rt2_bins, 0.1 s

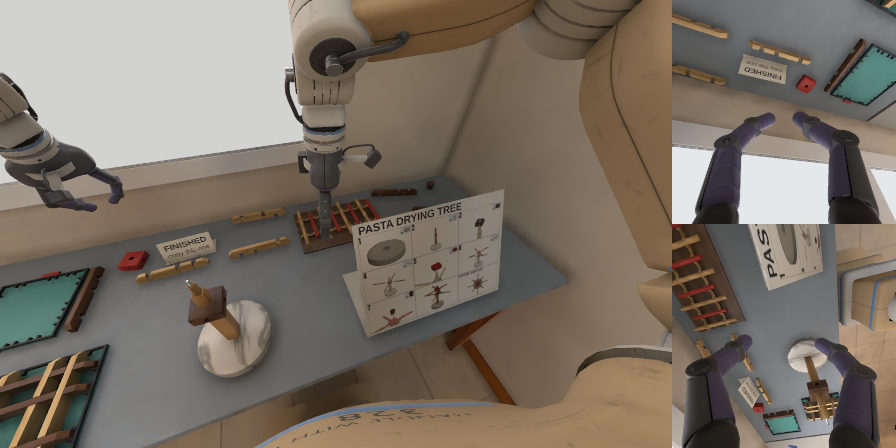R 404 -95 312, 0 2 -100, -96 27 1, 74, tips 0 -46 146, 0 45 147. L 579 336 315, 35 14 -93, -39 92 0, 20, tips 0 18 146, 0 -18 147. Base. Camera 100 -21 614, 67 -21 -72, -29 -96 0

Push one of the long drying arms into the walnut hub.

0 128 127 128 128 128 128 104 128 128 128 128 128 128 128 127 128 128 128 128 216 128 128 128 128 128 128 133 109 117
